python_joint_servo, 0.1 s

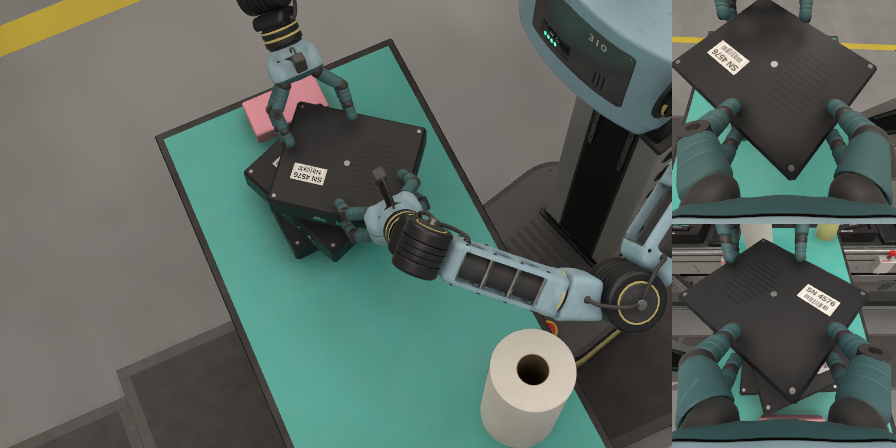R joints 26 48 -6 110 -84 89 -132, 473 -196 188, 18 75 -64, 97 -24 -1, 89, tips 19 -53 131, 19 53 131, -19 56 130, -19 -56 130. L joints 63 22 -51 86 -84 85 -137, 483 -36 184, -17 -69 -71, -97 22 1, 90, tips 19 53 131, 19 -53 131, -19 -56 131, -19 57 130. Torso joints 880. Camera 871 527 1723, -19 -34 -92, -79 61 -7
right.servo_j([0.457, 0.834, -0.106, 1.920, -1.461, 1.549, -2.308])
right.gripper.move(0.089)
right.move_thumb(0.019, -0.053, 0.131)
right.move_index(0.019, 0.053, 0.131)
right.move_middle(-0.019, 0.056, 0.130)
right.move_ring(-0.019, -0.056, 0.130)
left.servo_j([1.105, 0.376, -0.887, 1.509, -1.472, 1.479, -2.390])
left.gripper.move(0.090)
left.move_thumb(0.019, 0.053, 0.131)
left.move_index(0.019, -0.053, 0.131)
left.move_middle(-0.019, -0.056, 0.131)
left.move_ring(-0.019, 0.057, 0.130)
torso.move(0.880)

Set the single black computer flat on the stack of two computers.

right.servo_j([0.244, 0.856, 0.069, 1.975, -1.472, 1.422, -2.297])
right.move_middle(-0.019, 0.024, 0.131)
right.move_ring(-0.019, -0.022, 0.131)
left.servo_j([1.202, 0.150, -0.932, 1.145, -1.442, 1.537, -2.652])
left.move_middle(-0.019, -0.022, 0.132)
left.move_ring(-0.019, 0.024, 0.131)
